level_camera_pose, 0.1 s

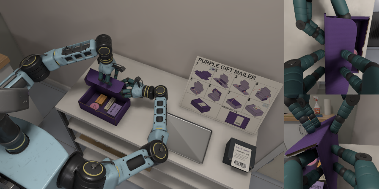R -85 870 711, -92 17 34, 34 -2 94, 3, tips 19 -15 128, 19 5 128, -19 8 127, -19 -10 128. L -130 817 715, 2 100 5, -46 6 -89, 27, tips 19 24 131, 19 -20 131, -19 -20 131, -19 24 131. Base. Camera 1029, 3 80 61, 100 -3 0
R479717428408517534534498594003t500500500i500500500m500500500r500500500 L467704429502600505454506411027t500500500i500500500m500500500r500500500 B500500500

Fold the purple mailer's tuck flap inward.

R479717427408518534534497594000t500518492i500474481m500474483r500530479 L467705428500600500454500411000t500485495i500519492m500519492r500478492
